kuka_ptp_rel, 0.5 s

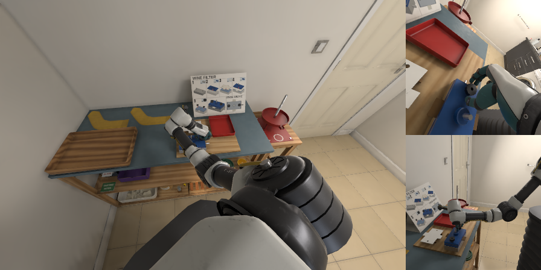R joints 30 7 64 -27 -114 116, 449 -388 895, 0 0 -100, -61 -79 0, 37, tips 15 21 124, 24 72 126, 6 73 125, -10 40 66, -21 39 60. Torso joints 440. Base. Head -41 50. Camera 52 -54 1539, 49 -42 -77, -65 -76 0

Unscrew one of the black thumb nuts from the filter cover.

PTP_REL {A1 0.15, A2 0.01, A3 -0.35, A4 0.02, A5 0.17, A6 0.06}
GRIP(12.2)
SET_thumb({thumb_x 0.8, thumb_y 8.9, thumb_z -0.6})
SET_index({index_x 0.1, index_y -7.7, index_z -0.4})
SET_middle({middle_x 0.0, middle_y -7.9, middle_z -0.4})
